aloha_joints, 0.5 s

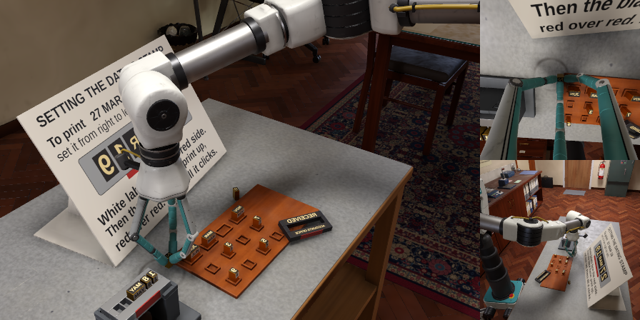R joints 84 12 -102 64 -91 75 -3, 587 43 26, -1 1 -100, -56 -83 0, 7, tips 0 -12 199, 12 8 199, -3 2 199. Torso joints 381. Base. Camera 190 571 650, 37 -75 -55, -89 -45 0
[1.460, 0.208, -1.775, 1.115, -1.582, 1.305, -0.054, 0.04, 0.000, -0.012, 0.199, 0.012, 0.008, 0.199, -0.003, 0.002, 0.199, 0.381, 0.000, 0.000, 0.000]

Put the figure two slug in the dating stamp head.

[1.557, 0.161, -1.737, 1.153, -1.544, 1.398, 0.391, 0.00, 0.000, -0.007, 0.198, 0.006, 0.003, 0.196, 0.001, 0.000, 0.197, 0.381, 0.000, 0.000, 0.000]
